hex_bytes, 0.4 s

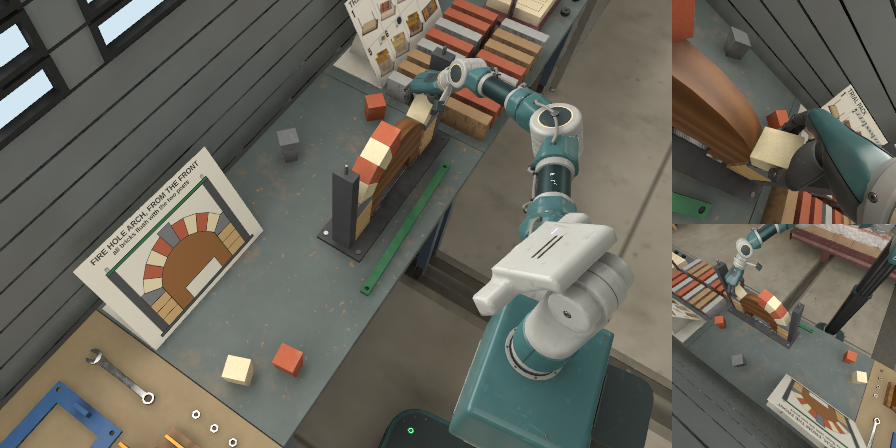R 245 1174 1077, 9 99 13, -83 0 56, 50, tips 15 14 124, 24 78 125, 6 79 125, -10 43 56, -22 41 51. Base. Camera 1369, 0 86 51, 100 -1 0

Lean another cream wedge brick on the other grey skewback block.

7FA7F783B800800800A2E800800800800800800800800800800800800800800800800800800
